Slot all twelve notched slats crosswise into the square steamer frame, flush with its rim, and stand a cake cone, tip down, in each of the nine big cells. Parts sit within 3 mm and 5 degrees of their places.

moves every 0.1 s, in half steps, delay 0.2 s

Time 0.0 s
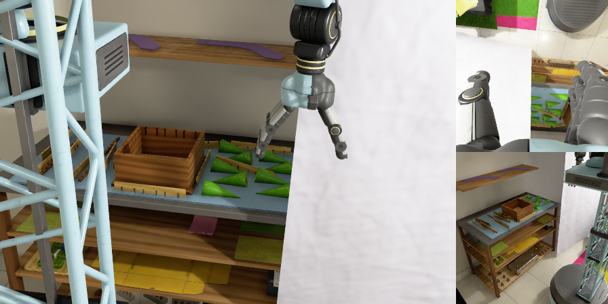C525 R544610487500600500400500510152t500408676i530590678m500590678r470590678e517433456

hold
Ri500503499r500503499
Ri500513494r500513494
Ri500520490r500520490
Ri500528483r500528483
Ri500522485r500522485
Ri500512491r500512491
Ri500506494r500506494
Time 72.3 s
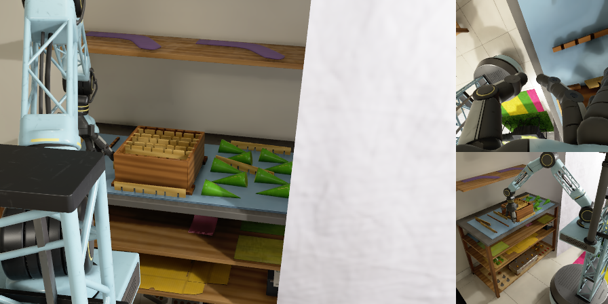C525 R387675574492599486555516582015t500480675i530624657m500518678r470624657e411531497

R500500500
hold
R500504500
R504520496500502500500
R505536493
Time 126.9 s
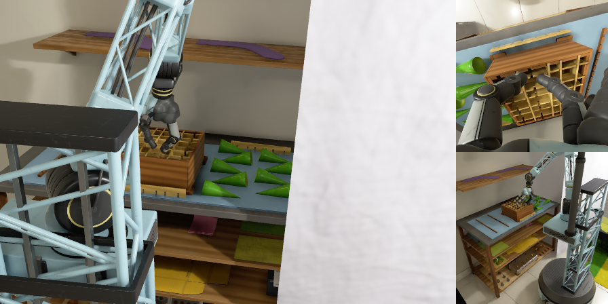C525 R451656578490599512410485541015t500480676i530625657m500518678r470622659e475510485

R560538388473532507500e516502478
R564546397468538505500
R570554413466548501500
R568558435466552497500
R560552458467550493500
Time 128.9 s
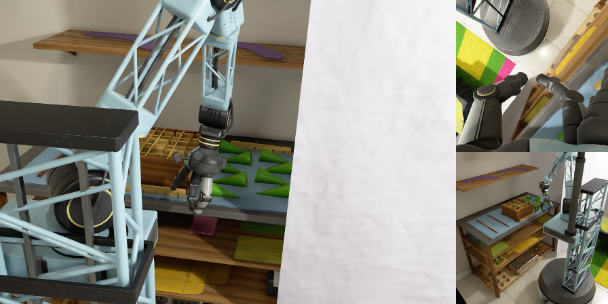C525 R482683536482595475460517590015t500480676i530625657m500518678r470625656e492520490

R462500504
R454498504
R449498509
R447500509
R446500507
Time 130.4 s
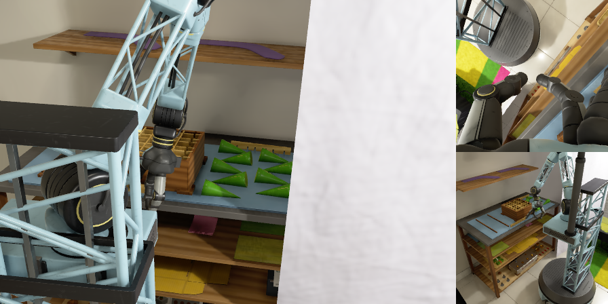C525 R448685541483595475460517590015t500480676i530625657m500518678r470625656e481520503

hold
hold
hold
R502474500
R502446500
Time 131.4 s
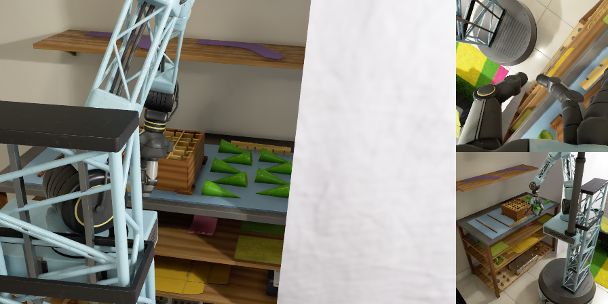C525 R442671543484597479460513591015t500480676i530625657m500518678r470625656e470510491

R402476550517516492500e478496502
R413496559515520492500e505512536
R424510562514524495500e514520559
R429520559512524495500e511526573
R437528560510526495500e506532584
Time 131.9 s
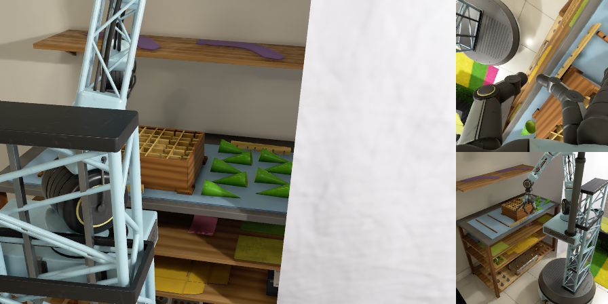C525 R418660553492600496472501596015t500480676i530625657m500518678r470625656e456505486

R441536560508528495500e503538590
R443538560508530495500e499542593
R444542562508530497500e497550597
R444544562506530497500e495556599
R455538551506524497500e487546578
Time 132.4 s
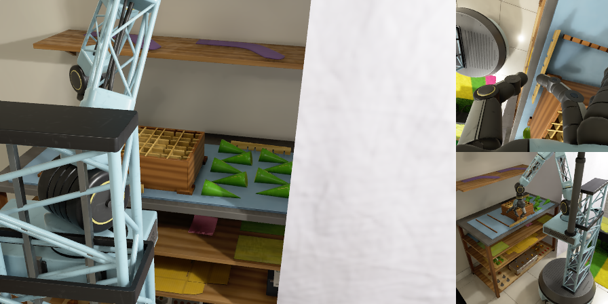C525 R401668569497600505496495600015t500480676i530625657m500518678r470625656e457514508

R471528533504516498500e478528546
R485512515504508500500e482510520
R495504507e490502505
R500500500502502500500e498500498
R502500498e500500498
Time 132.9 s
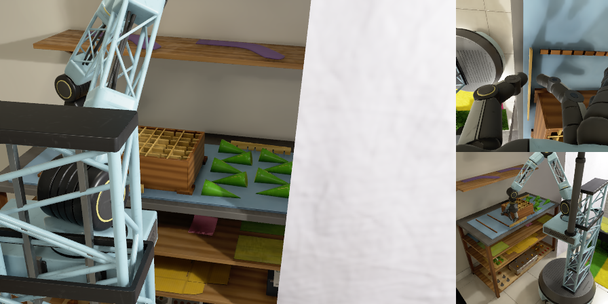C525 R391676580501600508515492599015t500480676i530625657m500518678r470625656e454524526

hold
hold
hold
R498524498
R498546496500498500500
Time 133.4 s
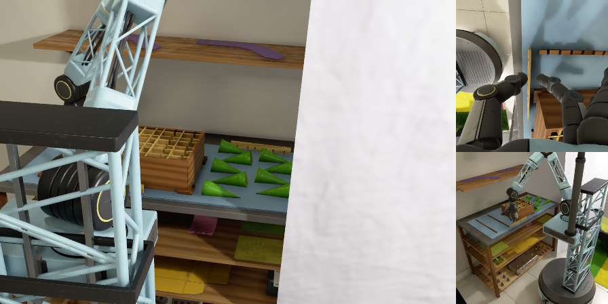C525 R391676581501600509515491598015t500480676i530625657m500518678r470625656e454524525

R498552498
R500540498
R502522498
hold
R500500500
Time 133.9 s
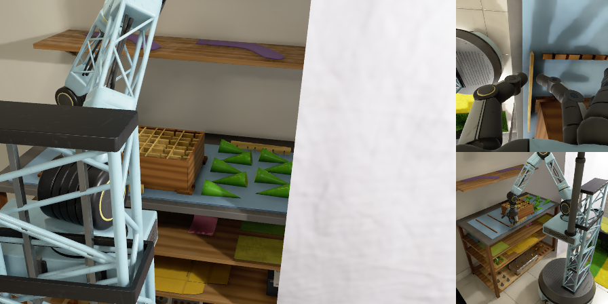C525 R391686580501600509515491599015t500480676i530625657m500518678r470625656e451528531

hold
Rt500502500m500499500
Rt500505500m500496500
Rt500505500
Rt500505500m500496500
Rt500505500m500496500
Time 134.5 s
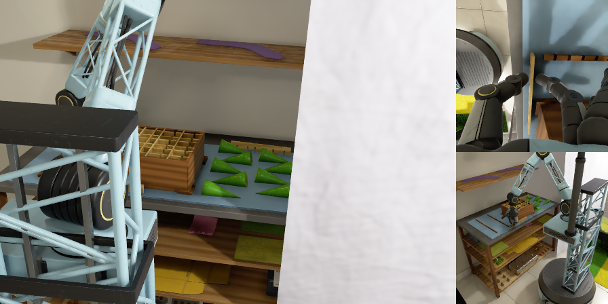C525 R391687580501600509515491599011t500482676i530625657m500516678r470625656e451528532

Rt500505500m500496500
Rt500505500m500495500
Rt500502499m500497499r500499501
Rt500506497i500495504m500489495r500495504
Rt500511494i500493506m500482491r500493506
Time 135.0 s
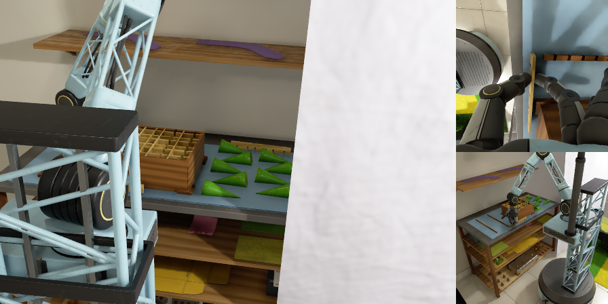C525 R391687580501600509515491599002t500488676i530625657m500513679r470625656e451528532

Rt500513494i500493506m500481491r500493506
Ri500492506m500481491r500492506
R500496500i500492506r500492506
R500474500i500492506r500492506
R504446498500500498500i500492505r500492505e515476464
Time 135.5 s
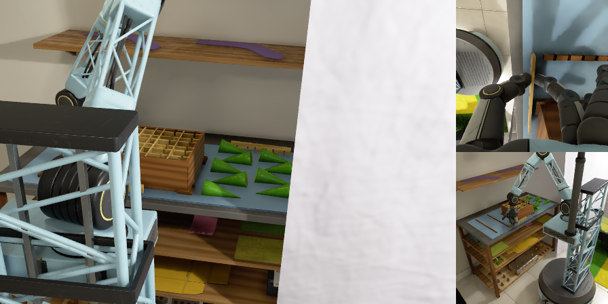C525 R391687580501600509515491599000t500489675i530616664m500511677r470616664e451528532

R517418488499498492500i500492505r500492505e516460440
R534400481499494486500i500492505r500492505e513448422
R552400475496486480500i500492505r500492505
R568412477494478480500i500492504r500492504
R575436489491464485500
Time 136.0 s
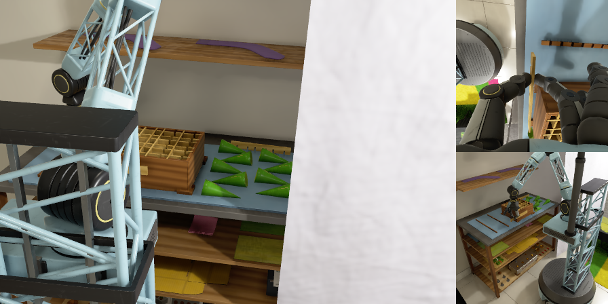C525 R396668577507599509511490599000t500489675i530604672m500511677r470604672e454520520

R579456502491454491500e548490453
R576474515492446497500i500497501r500497501
R572486519492444501500
R568492522492442505500
R569494526494440505500e591530489
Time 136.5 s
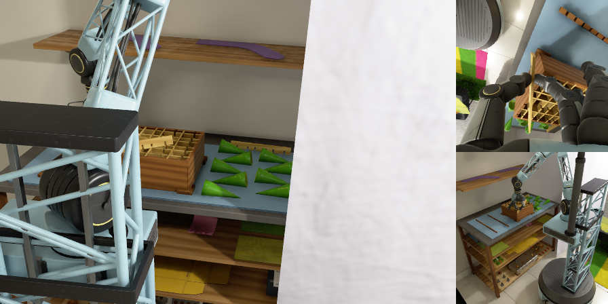C525 R415654577513599508471496596000t500489675i530596676m500511677r470596676e463513503

R571494527497438506500
R573494529497436506500
R573496531499434506500e609556489
R574498533501432506500e613566489
R574498533503434508500e607572486
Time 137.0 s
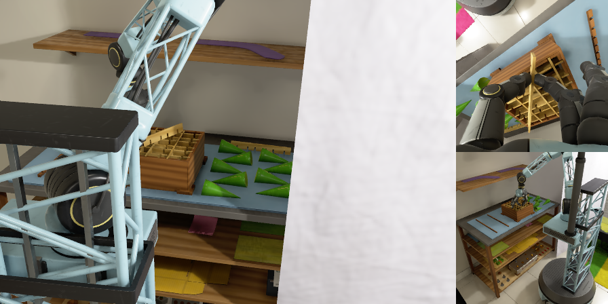C525 R434653584502600508424497565000t500489675i530595676m500511677r470595676e487521499

R565500528503442506500e591568485
R552502523504452504500
R532512515502470504500
R515522507502486502500
R502520502
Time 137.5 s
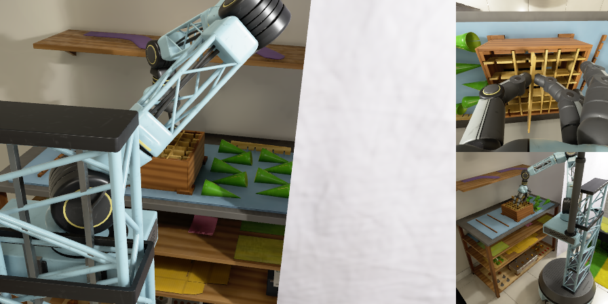C525 R450653591492599509402490517000t500489675i530595676m500511677r470595676e514539496

R500508500500498498500
hold
hold
R496504500500502496500
R494510503499502492500
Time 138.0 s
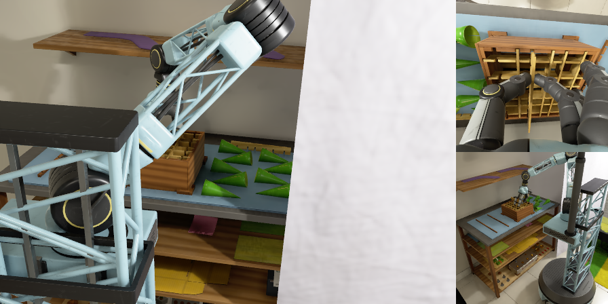C525 R451656592491599508401490513000t500489675i530595676m500511677r470595676e516543497

R496514502
R500514498
R501510494
R497504494
R498502496498500500500
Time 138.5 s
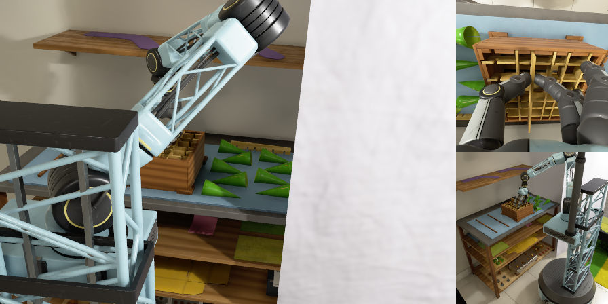C525 R451659592495600508401494514000t500489675i530595676m500511677r470595676e514541499

R500504500494500501500
R500508504490500503500
R500510504490500503500
R500508502494500501500
hold
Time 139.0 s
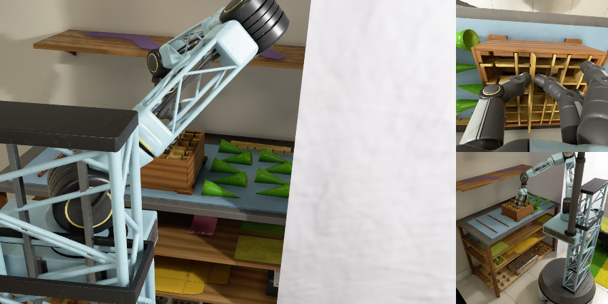C525 R451660592493600503401493514000t500489675i530595676m500511677r470595676e514543501

hold
hold
Rt500509496m500485493
Rt500503499m500495498
Rt500499500m500501500
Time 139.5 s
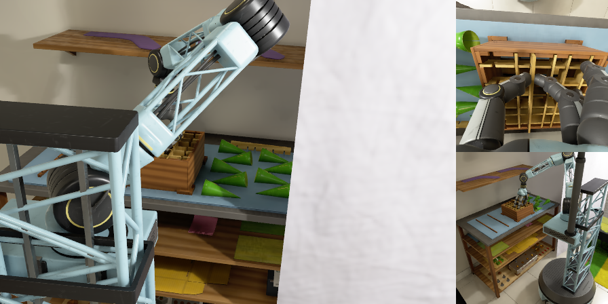C525 R451661592494600501401493514000t500489675i530595676m500511677r470595676e514544503

hold
Rt500499500
R500500500m500501500
Rt500497500m500503500
Rt500493500i500510495m500506500r500510495
Rt500493500i500519489m500505500r500519489
Rt500495500i500520488m500502500r500520488
R500496500t500498500i500519487r500518487
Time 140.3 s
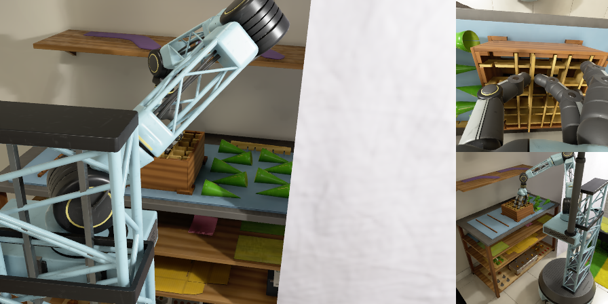C525 R451661592494600501401493514008t500484676i530596675m500515678r470597675e514544503

R502476500i500513491r500511492e503498492
R506456503500504500500i500508494r500508494
R528454515502514496500i500504497r500505496
R549468531503526492500
R575486547507538485500i500501499
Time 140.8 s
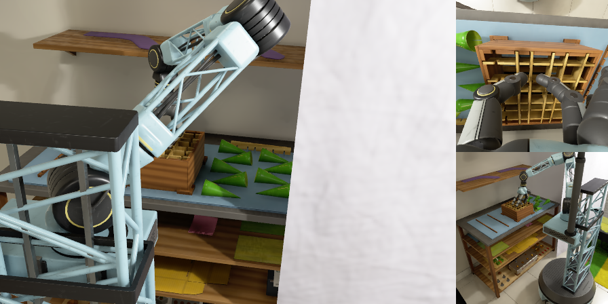C525 R451656592493600502401493515015t500480676i530623659m500518678r470622659e515543501

R594500559510548483500r500501499e473478507
R605510564514552483500e475486512
R609518564516554482500e476490520
R609522564518552482500i500502498e476494524
R607524564522552482500e479500530
